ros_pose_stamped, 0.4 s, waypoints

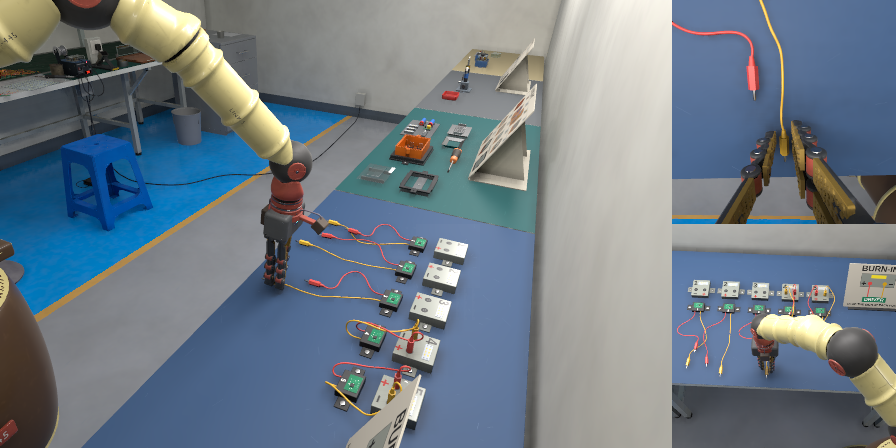R 428 501 26, -11 -1 -99, 4 -100 0, 20. Base. Camera 843 -212 639, -32 80 -50, 92 39 5
pose: {position: {x: 0.4278, y: 0.5012, z: 0.0264}, orientation: {x: 0.998, y: 0.022, z: -0.057, w: 0.003}}
gripper: {position: 0.0203}
base: {forward: 0.0000, left: 0.0000, turn_left: 0.000}

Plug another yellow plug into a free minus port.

pose: {position: {x: 0.4271, y: 0.5010, z: 0.0199}, orientation: {x: 0.998, y: 0.021, z: -0.051, w: 0.002}}
base: {forward: 0.0001, left: -0.0001, turn_left: 0.000}
